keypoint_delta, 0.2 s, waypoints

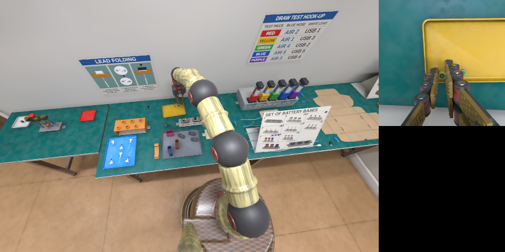R -72 873 725, 0 100 0, -98 0 -22, 10. Base. Camera 930, 0 86 51, 100 0 0

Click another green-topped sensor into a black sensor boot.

R520460480490500493510500507 B501501500
